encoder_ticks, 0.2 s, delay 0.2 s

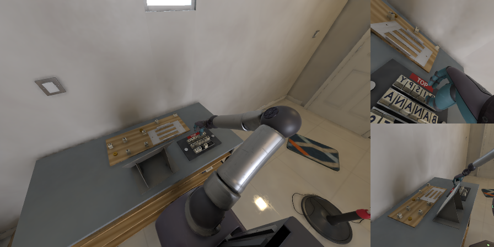R joints 82 52 50 105 -37 11 -20, 482 -285 826, 3 0 -100, 100 0 3, 25, tips 14 26 124, 24 66 125, 7 66 125, -10 43 56, -22 41 51. Torso joints 629. Base. Head -31 44. Camera 11 110 1518, 61 -36 -70, -51 -86 0
2984,2643,2618,3246,1629,2174,1819,25,14,26,124,24,66,125,7,66,125,-10,43,56,-22,41,51,629,0,0,2048,1698,2554

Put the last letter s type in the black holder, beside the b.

2852,2654,2584,3128,1655,2197,1874,26,14,26,124,24,67,125,7,67,125,-10,41,64,-21,40,58,629,0,0,2048,1698,2554
